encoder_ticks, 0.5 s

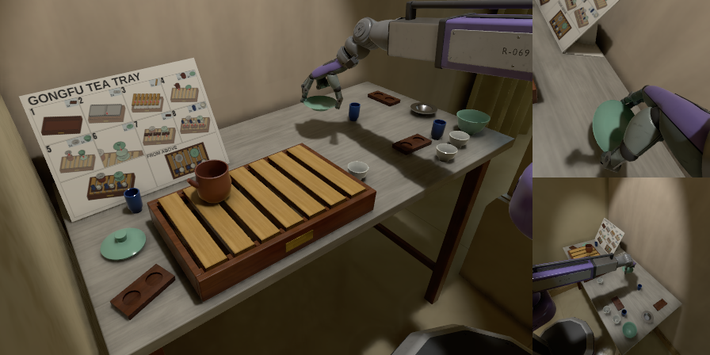R joints 11 81 121 26 -52 -43, 732 -57 114, 0 3 -100, 93 37 1, 91, tips 14 -4 122, 24 102 120, 6 103 123, -8 28 65, -17 31 56. Torso joints 683. Base. Camera 55 735 575, 62 -53 -58, -66 -75 -3
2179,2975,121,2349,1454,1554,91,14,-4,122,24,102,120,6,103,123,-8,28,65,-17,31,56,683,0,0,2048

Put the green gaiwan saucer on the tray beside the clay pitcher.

2066,2964,66,2348,1476,1586,76,14,12,123,24,94,122,6,93,124,-8,29,64,-16,31,57,683,0,0,2048
